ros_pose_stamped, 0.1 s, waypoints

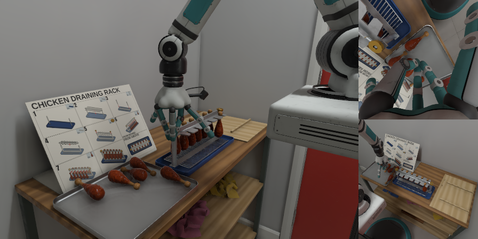R 452 182 956, 0 0 -100, -2 100 0, 0, tips 0 -7 147, 112 -37 129, 6 6 150, -7 6 151, -112 -37 129. Base. Camera 0 747 1234, 57 -76 -30, -79 -61 2
pose: {position: {x: 0.4521, y: 0.1815, z: 0.9556}, orientation: {x: 0.012, y: -1.000, z: 0.000, w: 0.000}}
gripper: {position: 0.0005}
thumb: {thumb_x: 0.0000, thumb_y: -0.0071, thumb_z: 0.1468}
index: {index_x: 0.1124, index_y: -0.0365, index_z: 0.1288}
middle: {middle_x: 0.0064, middle_y: 0.0063, middle_z: 0.1505}
ring: {ring_x: -0.0065, ring_y: 0.0056, ring_z: 0.1511}
little: {little_x: -0.1122, little_y: -0.0369, little_z: 0.1290}
base: {forward: 0.0000, left: 0.0000, turn_left: 0.000}

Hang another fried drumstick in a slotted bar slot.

pose: {position: {x: 0.4527, y: 0.1813, z: 0.9560}, orientation: {x: 0.012, y: -1.000, z: 0.000, w: 0.000}}
gripper: {position: 0.0000}
thumb: {thumb_x: 0.0000, thumb_y: -0.0049, thumb_z: 0.1465}
index: {index_x: 0.1125, index_y: -0.0365, index_z: 0.1287}
middle: {middle_x: 0.0012, middle_y: 0.0017, middle_z: 0.1483}
ring: {ring_x: -0.0019, ring_y: 0.0023, ring_z: 0.1493}
little: {little_x: -0.1125, little_y: -0.0370, little_z: 0.1287}
base: {forward: 0.0000, left: -0.0006, turn_left: 0.000}
